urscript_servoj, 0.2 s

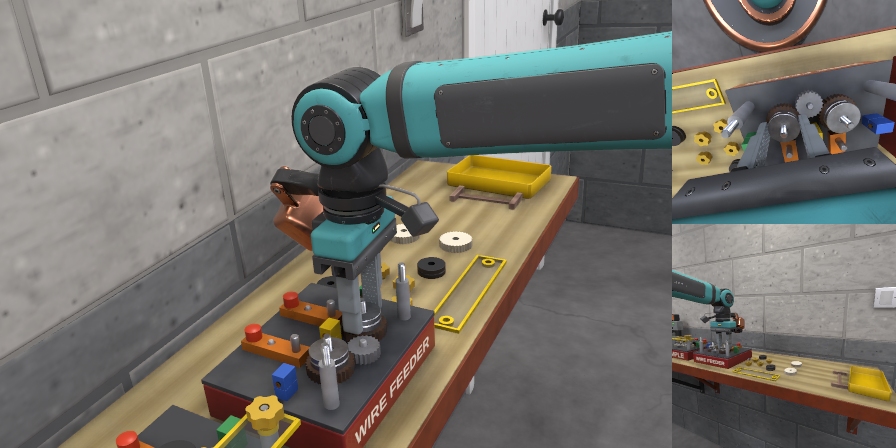R joints 5 -21 118 0 83 -3, 442 -30 962, 0 0 -100, 4 100 0, 41. Camera 177 509 1350, 43 -80 -42, -90 -43 -9
servoj([0.0796, -0.3614, 2.0620, -0.0001, 1.4408, -0.0443])
rq_move(161)

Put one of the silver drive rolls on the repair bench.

servoj([0.0818, -0.3629, 1.9992, 0.0005, 1.5046, -0.0459])
rq_move(253)
